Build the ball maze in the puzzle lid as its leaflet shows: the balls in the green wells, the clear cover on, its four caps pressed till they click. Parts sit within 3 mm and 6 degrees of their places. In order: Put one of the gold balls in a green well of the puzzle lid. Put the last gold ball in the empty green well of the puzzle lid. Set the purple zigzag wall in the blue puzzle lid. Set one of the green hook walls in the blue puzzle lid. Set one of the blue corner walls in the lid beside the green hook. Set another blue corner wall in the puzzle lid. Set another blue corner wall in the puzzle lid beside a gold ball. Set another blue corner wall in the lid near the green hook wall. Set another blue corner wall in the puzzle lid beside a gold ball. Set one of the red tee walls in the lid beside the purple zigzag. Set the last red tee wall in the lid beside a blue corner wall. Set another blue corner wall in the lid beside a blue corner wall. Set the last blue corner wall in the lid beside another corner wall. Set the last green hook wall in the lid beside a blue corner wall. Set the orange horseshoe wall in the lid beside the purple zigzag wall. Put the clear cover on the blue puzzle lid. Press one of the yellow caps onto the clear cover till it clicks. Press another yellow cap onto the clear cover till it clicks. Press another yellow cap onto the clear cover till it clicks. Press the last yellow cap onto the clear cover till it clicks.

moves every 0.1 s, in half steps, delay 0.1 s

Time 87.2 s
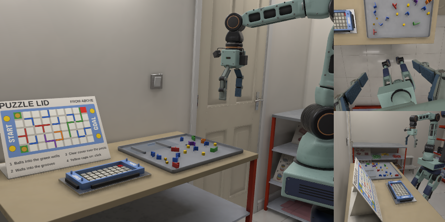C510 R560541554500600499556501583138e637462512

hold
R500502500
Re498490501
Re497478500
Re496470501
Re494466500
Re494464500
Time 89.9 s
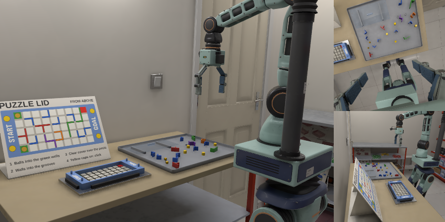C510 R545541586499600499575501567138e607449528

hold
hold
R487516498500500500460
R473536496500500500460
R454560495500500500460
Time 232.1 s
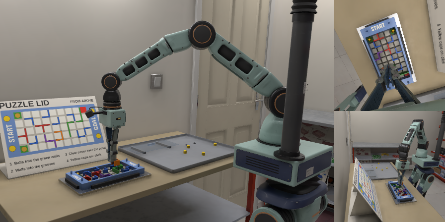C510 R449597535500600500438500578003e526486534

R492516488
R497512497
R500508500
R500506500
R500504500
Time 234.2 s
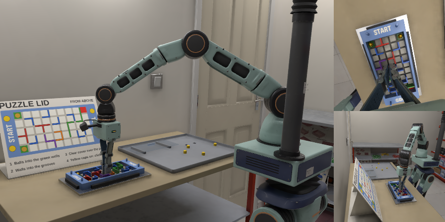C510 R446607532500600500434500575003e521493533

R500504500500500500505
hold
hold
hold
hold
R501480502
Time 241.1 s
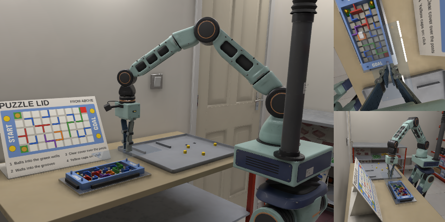C510 R460594562501600500434501575007e534481548

R450502406
R455504415
R464508433
R474512454
R485512473
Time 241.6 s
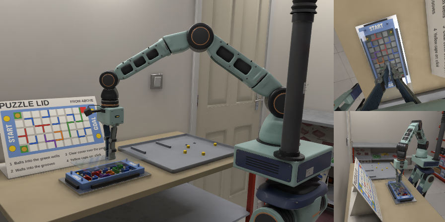C510 R447595538500600500434500575007e526487537

R492510488
R499510496
R499506498
R500504500
R500504500
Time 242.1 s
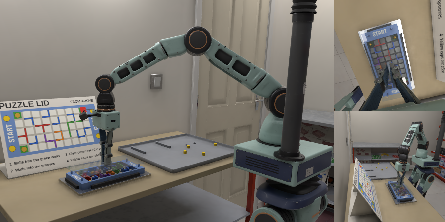C510 R445598534500600500434500575007e524490535

hold
hold
hold
R500500500
R501504502
R501508502
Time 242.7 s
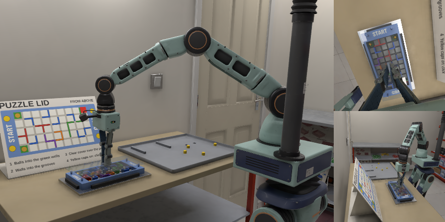C510 R445599534500600500434500575007e523490535

R501510502
R502510499
R502510499
R500508500
R500508500e495504494
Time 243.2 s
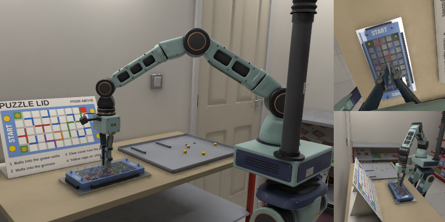C510 R445602534500600500434500575007e523491535

R500506500e496502493
R500504500
hold
hold
R500500500500500500500
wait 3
R500500500500500500511
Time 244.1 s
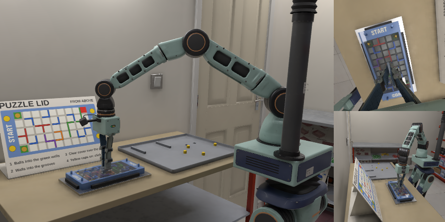C510 R445603534501600500434500575007e522492534

hold
hold
hold
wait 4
R498500501
hold
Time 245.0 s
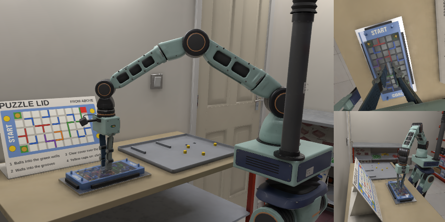C510 R445603534501600500434500575018e522492535

hold
hold
R501486502
R507474505500500500512
R525474523
R547482547
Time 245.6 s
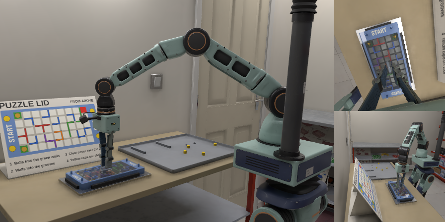C510 R445600535500600500434500575018e523490535

R571488571
R586494587
R596498595
R597500596499500498500
R594500596
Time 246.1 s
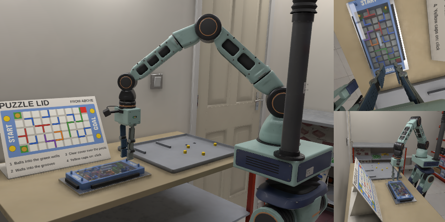C510 R465597554500600500434500575030e536477544

R593500594
R594500593
R597500596
R596500595
R596500595
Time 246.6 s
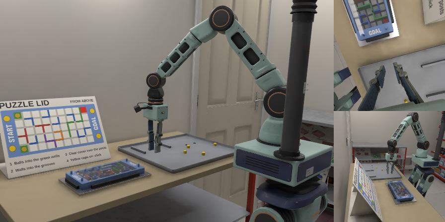C510 R491597580500600500434500575030e551469556

R597500596e543488532
R594500596
R595500597
R594500593499502498500
R596500595
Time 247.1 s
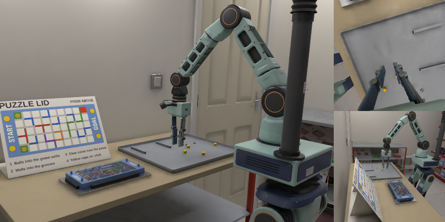C510 R516597607500600500434500575030e564466566

R596500595
R597500596
R594500593
R595500597
R593502594
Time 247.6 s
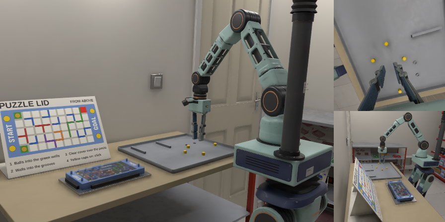C510 R542597632500600499435501576030e576468578

R587506584
R573512571
R552520553
R532526535e504524523
R517526517
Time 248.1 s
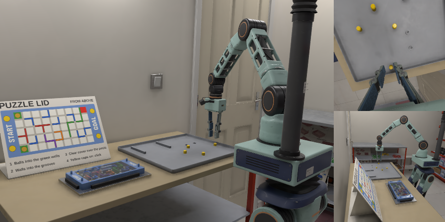C510 R563600654500600499435501576030e585475590

R505520506
R500512500
hold
R500502500
hold
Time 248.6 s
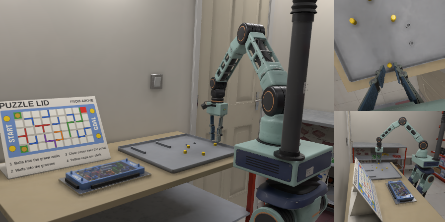C510 R565605656500600500435500576030e585478592

R500502500
hold
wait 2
R500506500
R500512500
R499518498
